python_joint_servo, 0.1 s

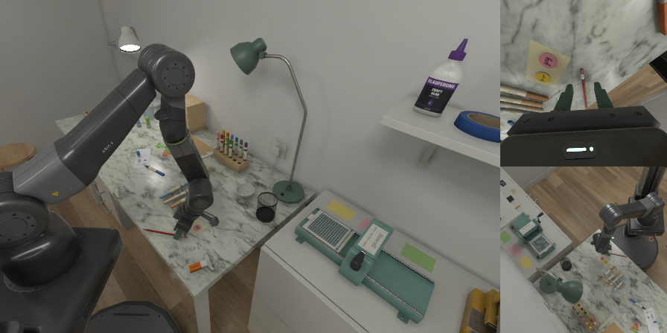R joints 51 65 97 29 39 -157, 283 -260 33, 6 41 -91, -99 17 1, 40. Torso joints 545. Camera -288 -462 774, 80 -5 -60, -1 -100 7
arm.servo_j([0.892, 1.127, 1.696, 0.507, 0.676, -2.748])
arm.gripper.move(0.040)
torso.move(0.545)

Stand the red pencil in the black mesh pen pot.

arm.servo_j([0.889, 1.164, 1.684, 0.525, 0.652, -2.767])
